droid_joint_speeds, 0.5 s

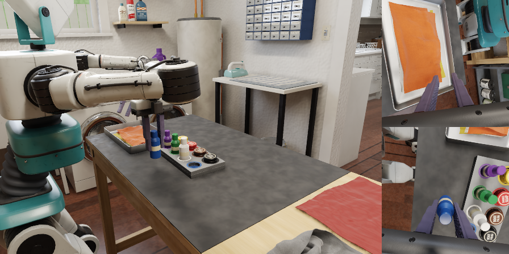R joints 98 53 -93 130 -85 89 -10, 338 -189 91, 0 0 -100, 100 -5 0, 36. L joints 94 39 -98 74 -60 109 -52, 420 236 107, -55 -11 -83, -83 4 55, 32. Torso joints 321. Base. Camera -97 -976 448, 57 76 -31, 79 -61 -3

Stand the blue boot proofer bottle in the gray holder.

[-0.01, 0.40, 0.02, -0.16, -0.02, 0.08, -0.56, 0.74, 0.00, 0.00, 0.00, 0.00, 0.00, 0.00, 0.00, 0.75, 0.000, 0.000, 0.000, 0.000]
